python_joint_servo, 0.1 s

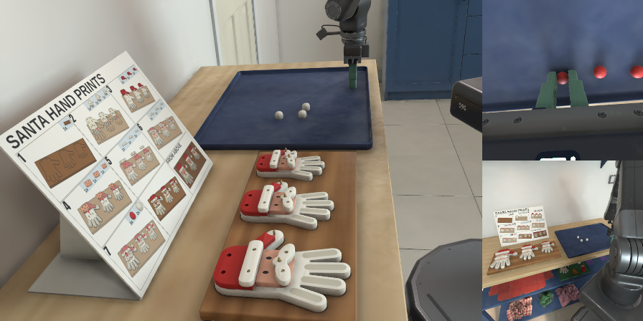R joints 54 53 93 0 33 -30, 282 -423 19, 0 0 -100, -42 -91 0, 15. Torso joints 455. Base. Camera 837 841 497, -14 -88 -46, -97 21 -10
arm.servo_j([0.950, 0.932, 1.629, 0.002, 0.578, -0.517])
arm.gripper.move(0.015)
torso.move(0.455)
base.move(0.000, 0.000, 0.000)

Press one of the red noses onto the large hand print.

arm.servo_j([0.938, 0.917, 1.638, 0.002, 0.583, -0.505])
arm.gripper.move(0.010)
